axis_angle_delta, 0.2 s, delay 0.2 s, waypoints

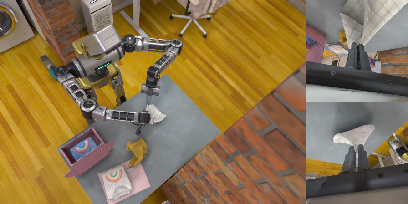R 491 50 203, -25 25 -94, -70 -71 0, 7. L 414 126 201, 41 -39 -82, 70 72 0, 3. Base. Camera 874 -293 1546, -30 30 -90, 57 82 8

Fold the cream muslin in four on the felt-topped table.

right position: 0.0 0.3 3.6; rotation: -0.01 0.03 -1.00 14.1; gripper: 0.5
left position: 1.9 1.9 3.6; rotation: 0.00 -0.01 -1.00 14.5; gripper: 0.6
base: 0.0 0.0 0.0
